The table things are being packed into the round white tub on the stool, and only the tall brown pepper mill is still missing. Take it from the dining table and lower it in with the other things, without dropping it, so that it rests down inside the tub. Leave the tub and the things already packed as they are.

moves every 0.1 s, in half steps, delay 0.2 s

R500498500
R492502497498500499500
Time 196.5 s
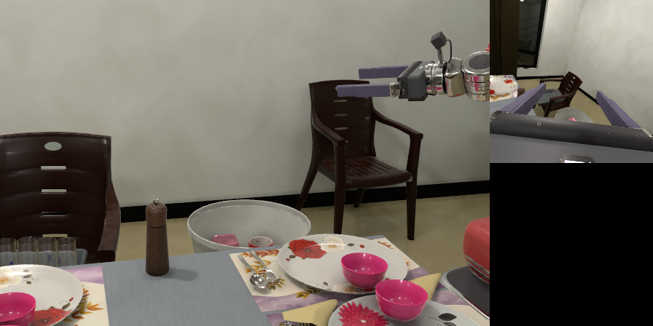C517 R562551572416514552550483585128

R480508493498500496500
R461518485495500494500
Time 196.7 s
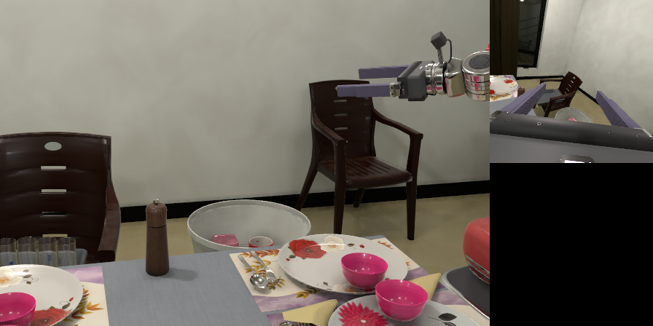C517 R562551572416514552550484585128

R440528477490500490500
R420540470488500486500
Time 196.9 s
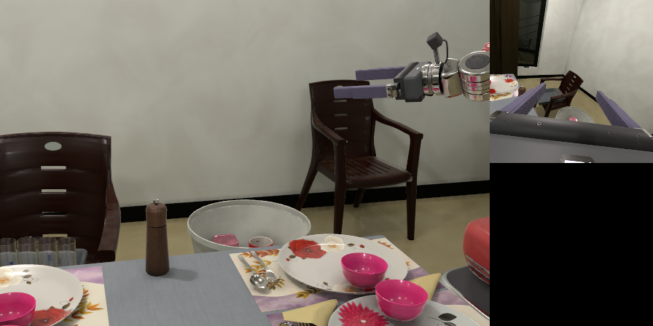C517 R558553571416517552550484585128

R408548466486498485500
R403552466485498484500
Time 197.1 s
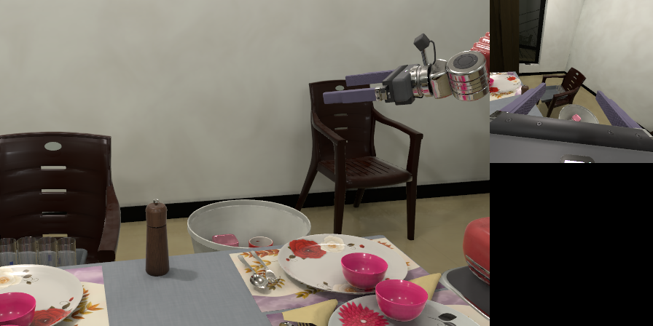C517 R550557568417523551549485586128

R400552467485498484500
R400554467485498484500
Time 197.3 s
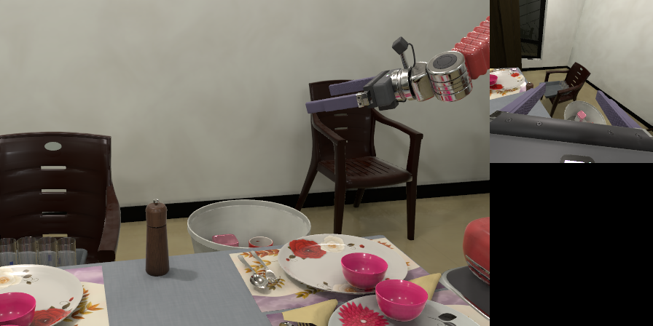C517 R540563565419531550548487587128

R401554468486498485500
R403556469486498485500
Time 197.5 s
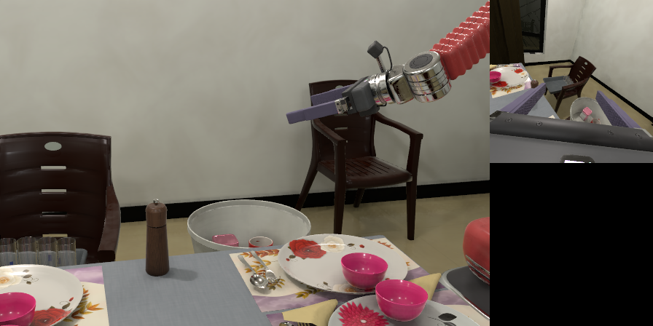C517 R529568562421538548547488587128

R402556471486498485500
R402556471486498485500
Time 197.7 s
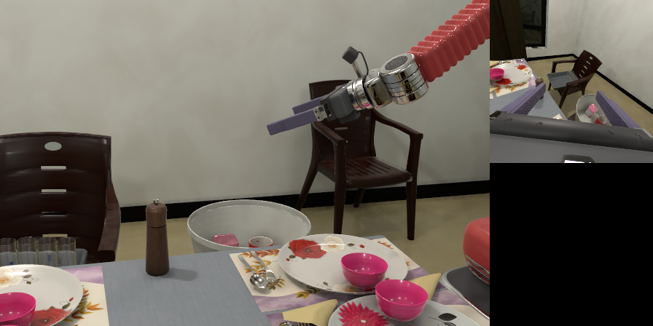C517 R519575558423545546547490588128

R402556474487498488500
R404558475487498488500
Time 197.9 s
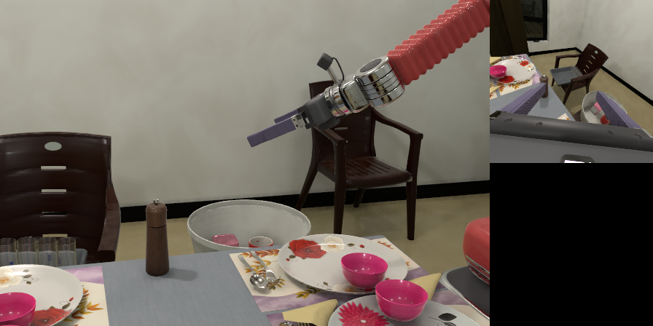C517 R509581556426551544546491588128

R404558475487498488500
R403558476487498488500
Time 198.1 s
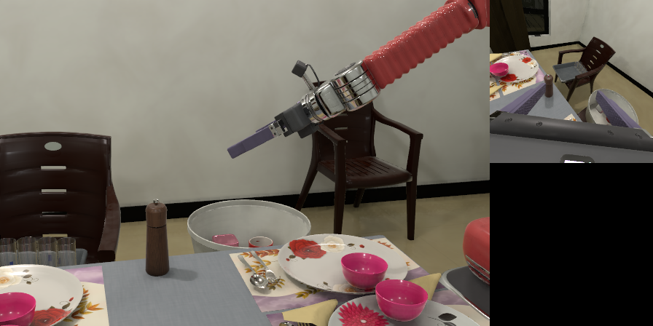C517 R499587553429557541546493589128

R401558478487498488500
R406558479487498488500
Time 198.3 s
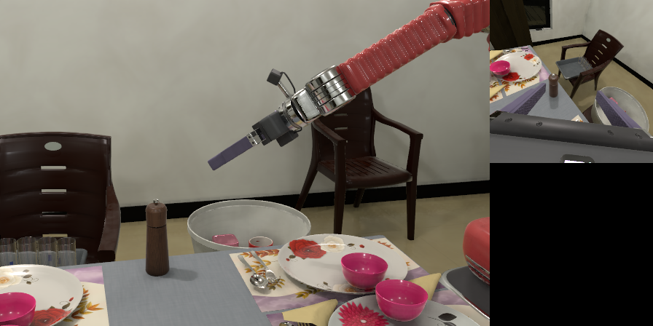C517 R489594551432562538545495589128

R409556481488498489500
R418550483490496490500
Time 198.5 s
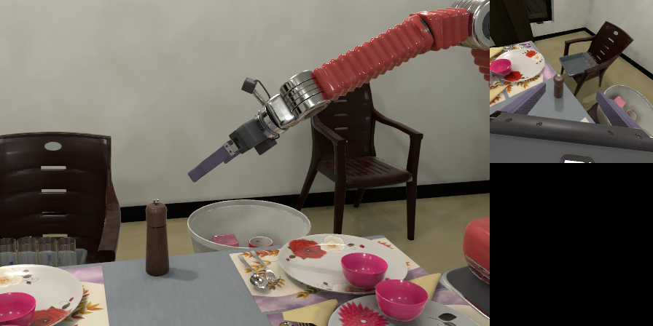C517 R479600549435567535545497589128

R431542485492496491500
R450530490494498495500
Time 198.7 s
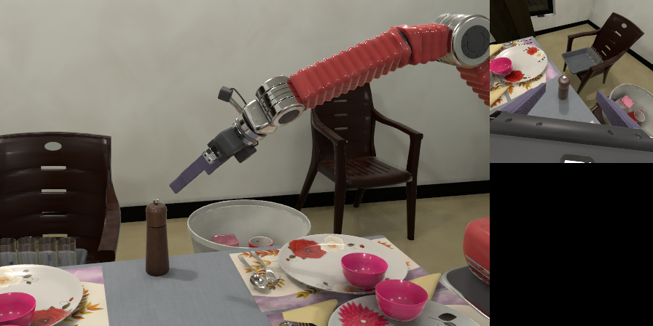C517 R470606547438571532544498590128

R466520492497500498500
R481508496498500499500
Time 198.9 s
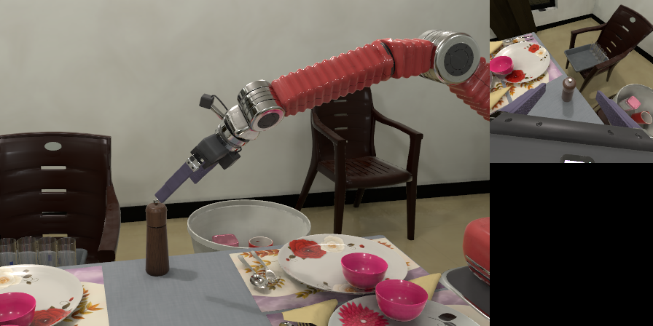C517 R464610546440574530544499590128

hold
R500496500
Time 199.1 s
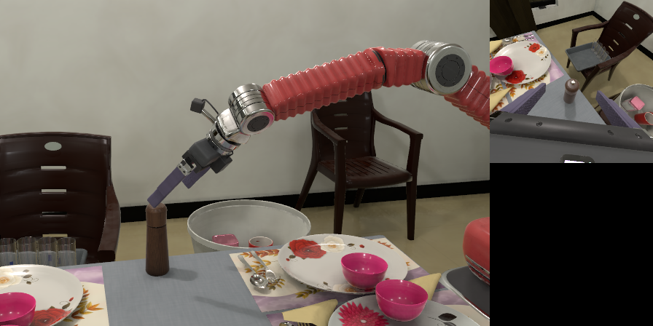C517 R462612545440575530544499590128

hold
hold
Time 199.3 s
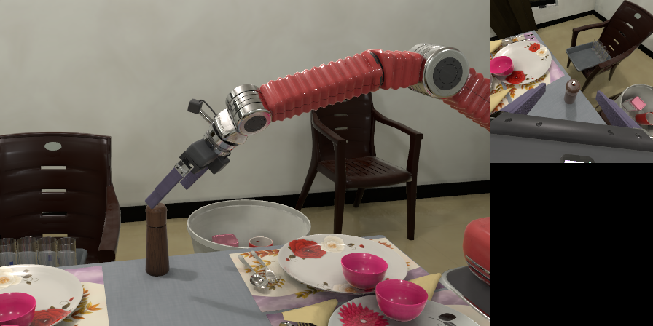C517 R462611545440574530544500590128

hold
hold
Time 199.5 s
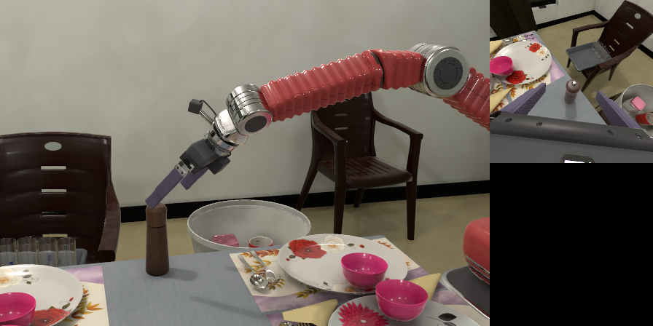C517 R462611545440574530544500590128

R502494501
hold
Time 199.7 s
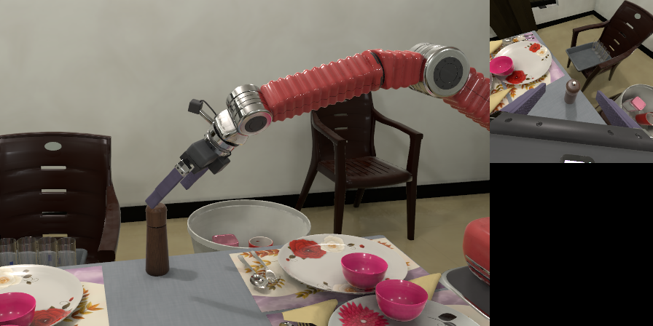C517 R462611545440574530544500590128

hold
hold
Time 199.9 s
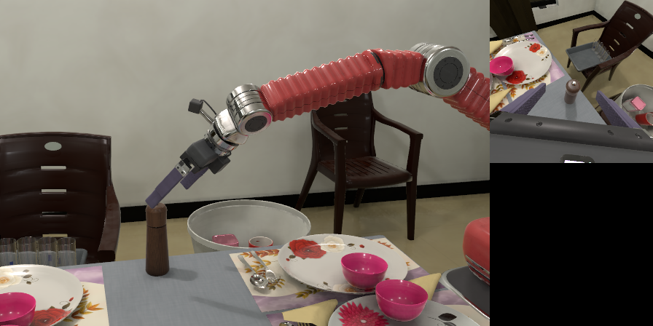C517 R462611545440574530544500590128

R496506505500500500465
R490518510500500500460
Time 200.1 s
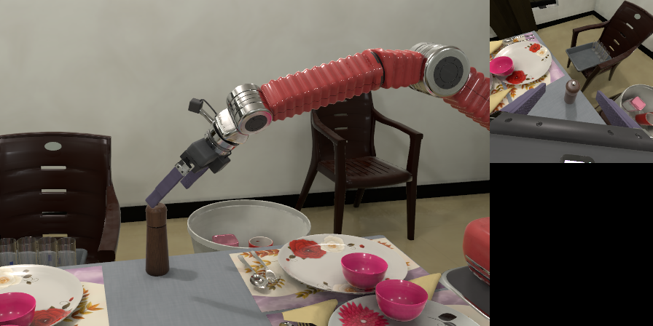C517 R462611545440574530544500590128

R478538519500500500460
R469550524500500500460
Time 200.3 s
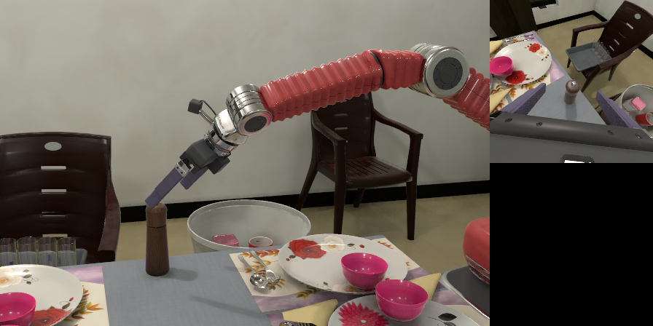C517 R461613546440574530544500590127

R465554526500500500465
R465548523
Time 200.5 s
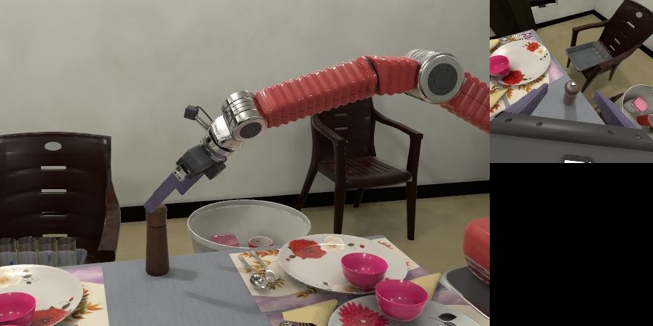C517 R458618548440575530544499590109

R470540517
R475532513499500502460
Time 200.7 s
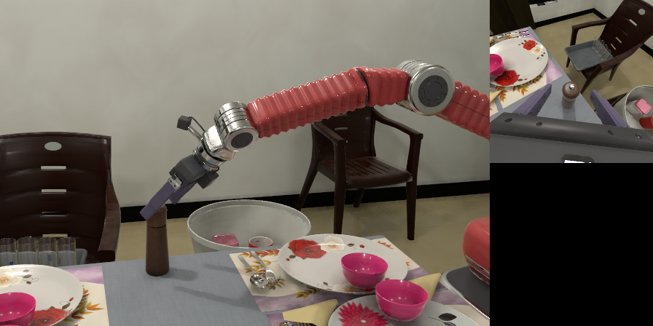C517 R454624551441575530544500590091

R483520510499500502460
R490512507502500501460
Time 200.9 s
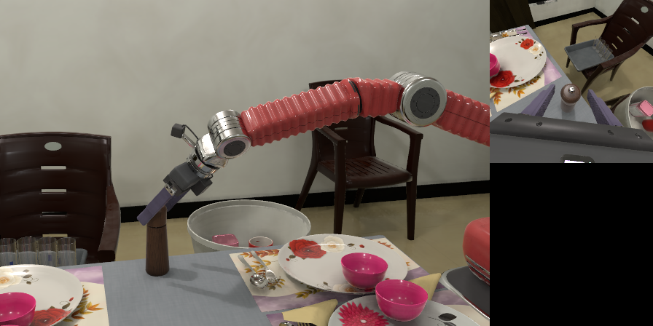C517 R451628552440575529544500590074

R495504504502498501460
R497500500500498500460
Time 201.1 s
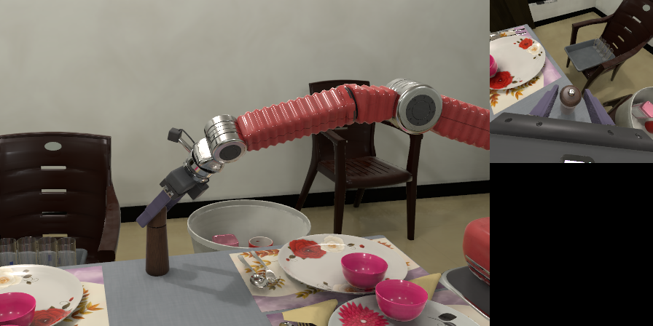C517 R450629553440575530544500590056

R500496500499500502460
R500496500499500502490
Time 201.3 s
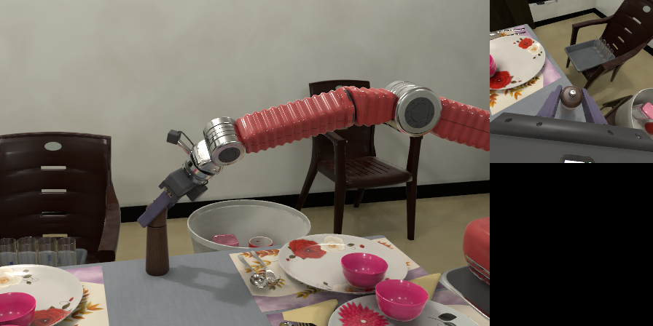C517 R450630553440575529544500590047

R502496501500500500490
R502496501500500500490
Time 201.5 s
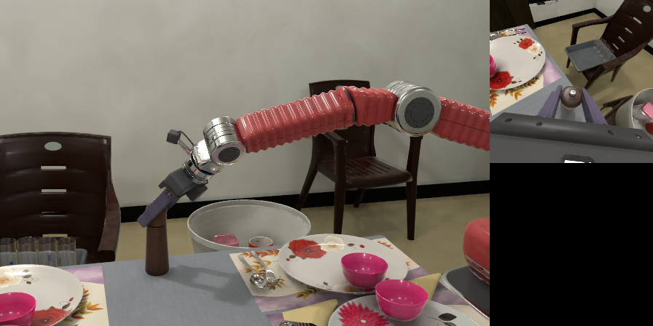C517 R450630553440574529544500590047

R501496498
hold
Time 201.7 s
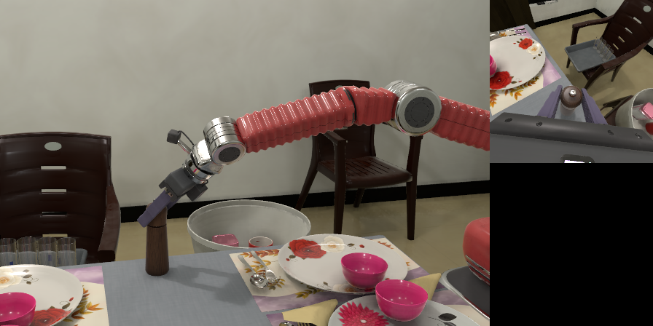C517 R450630553440574529544500590047

hold
hold
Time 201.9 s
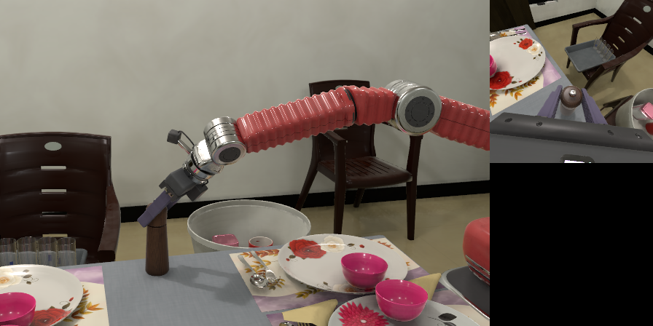C517 R450630553440574529544500590047

hold
hold
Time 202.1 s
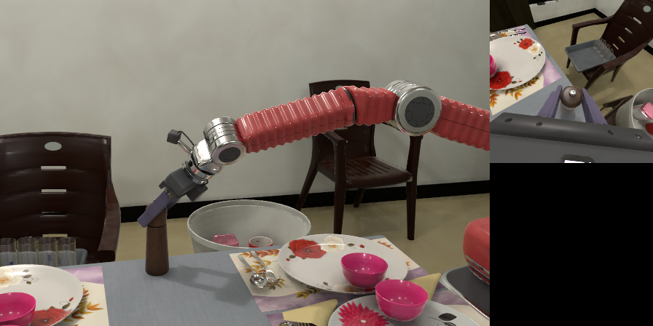C517 R450630553440574529544500590047

R502488501
R502478501
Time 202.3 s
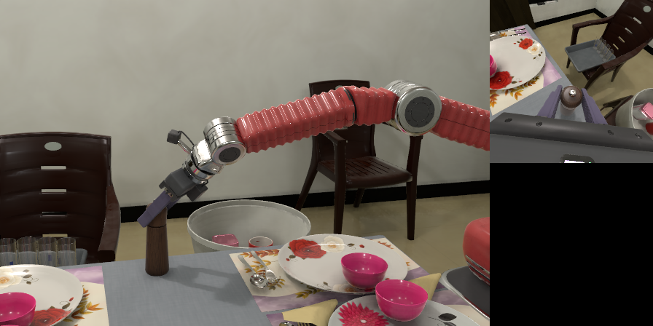C517 R450630553440574529544500590047

R502462501
R500450503
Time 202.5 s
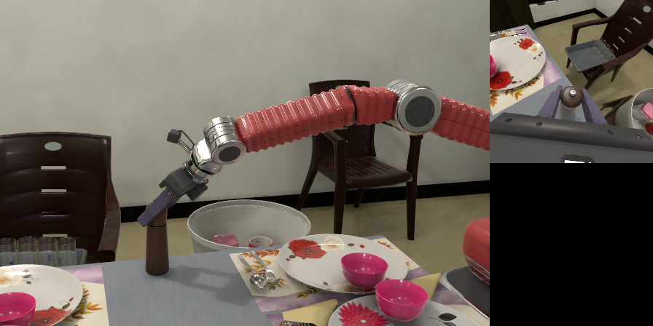C517 R450628553440574529544500590047

R505430506
R509418512
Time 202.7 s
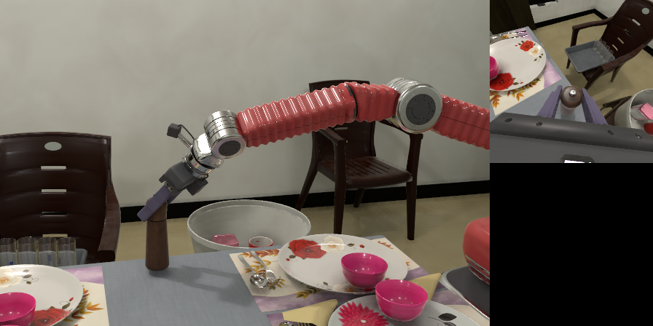C517 R450624553440574529544500590047

R512418517
R512430521
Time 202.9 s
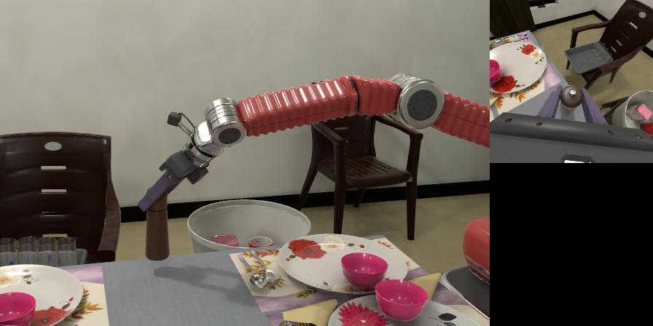C517 R450616554440574529544500590047

R513450520
R509466514
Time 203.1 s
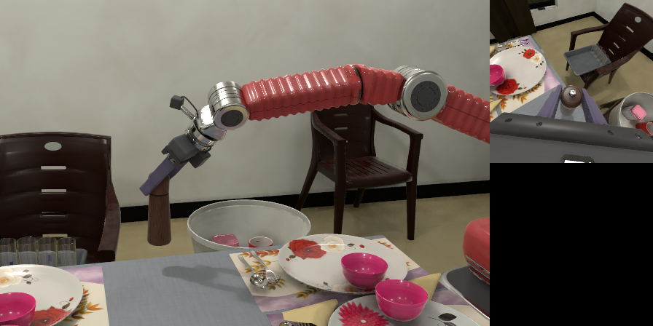C517 R451609557440574529544500590047

R506482509
hold
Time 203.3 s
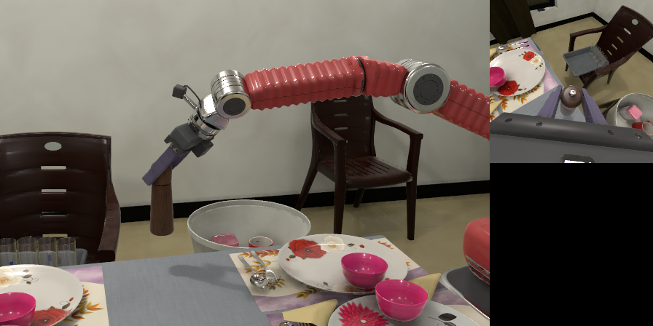C517 R452605558440574529544500590047

hold
hold
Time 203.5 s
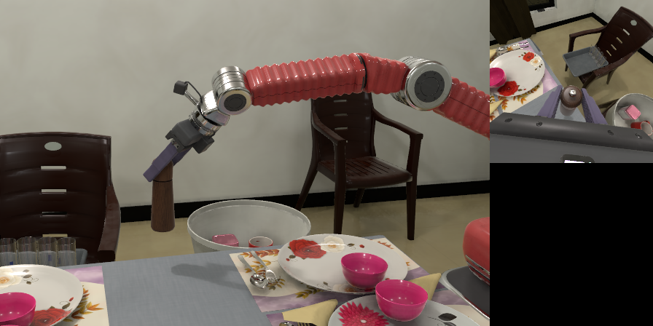C517 R453605559440574529544500590047

R508496513500502500500
R515496529
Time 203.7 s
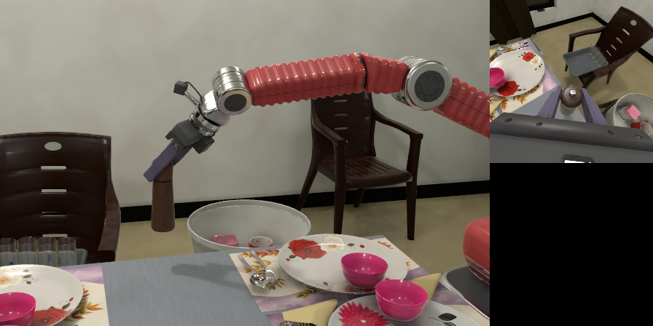C517 R453605559440574529544500590047

R530494553500506500500
R542496570500508500500
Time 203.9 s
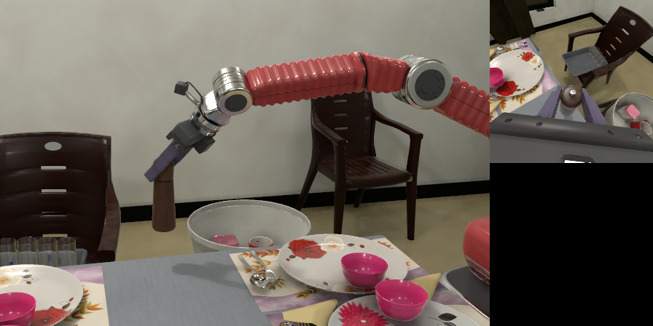C517 R454605561440574530544500590047

R552496587500510500500
R558496599498514499500
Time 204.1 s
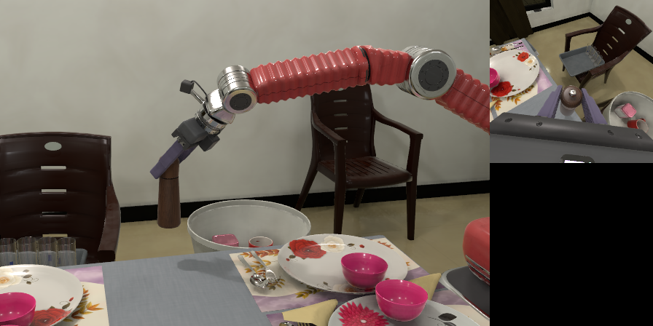C517 R458605568441574531547500588047

R560496603500516497500
R562496604501518498500
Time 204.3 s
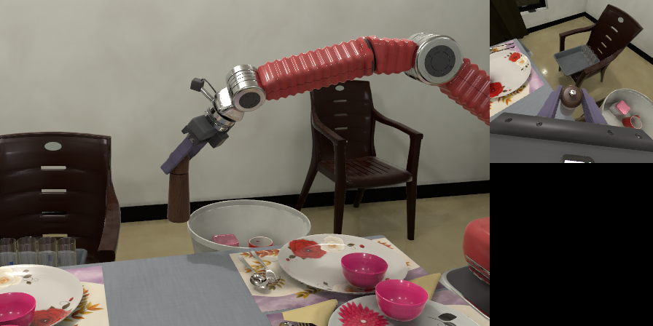C517 R464605578442574534551501586047

R562496604501518498500
R561496601500520500500
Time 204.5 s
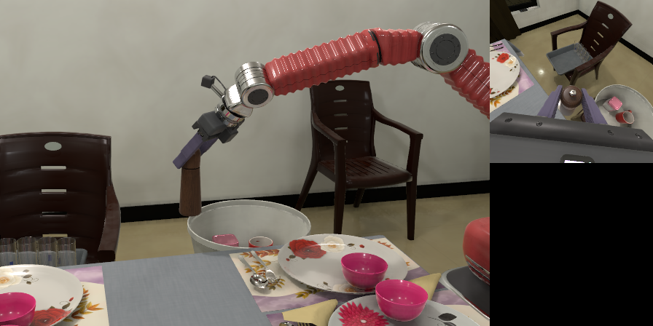C517 R470605589444574537556500583047

R561496601500520500500
R560496603500520500500
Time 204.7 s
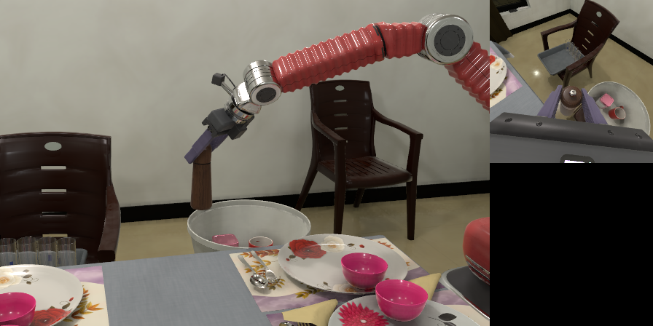C517 R476605599447574541561500579047

R562496604501520498500
R562498604501522498500
